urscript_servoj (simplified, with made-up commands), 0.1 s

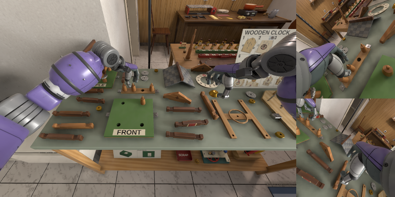R joints 66 56 -19 124 55 -90 30, 500 -256 141, 0 0 -100, 99 17 0, 36, tips 15 12 112, 16 82 113, 6 44 75, -10 40 66. L joints 93 30 -57 85 53 -69 17, 636 82 66, 0 0 -100, -88 48 0, 32, tips 15 -23 124, 23 -70 126, 7 -70 125, -10 -40 66. Torso joints 363. Base. Head 0 48. Camera 184 0 441, 67 0 -74, 0 -100 0
right: servoj([1.1482, 0.9797, -0.3248, 2.1572, 0.9682, -1.5651, 0.5188])
right: rq_move(158)
right: set_thumb([0.015, 0.012, 0.112])
right: set_index([0.016, 0.082, 0.113])
right: set_middle([0.006, 0.044, 0.075])
right: set_ring([-0.010, 0.040, 0.066])
left: servoj([1.6160, 0.5195, -0.9980, 1.4895, 0.9210, -1.1990, 0.2978])
left: rq_move(171)
left: set_thumb([0.015, -0.023, 0.124])
left: set_index([0.023, -0.070, 0.126])
left: set_middle([0.007, -0.070, 0.125])
left: set_ring([-0.010, -0.040, 0.066])
set_torso([0.363])
set_base([0.000, 0.000, 0.0000])
set_head([-0.0004, 0.8372])

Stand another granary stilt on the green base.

left: servoj([1.5844, 0.5176, -1.0047, 1.4792, 0.9000, -1.1642, 0.2932])
left: rq_move(174)
left: set_thumb([0.015, -0.024, 0.124])
left: set_index([0.023, -0.068, 0.126])
left: set_middle([0.007, -0.068, 0.125])
left: set_ring([-0.010, -0.041, 0.065])
set_base([0.000, 0.000, 0.0001])
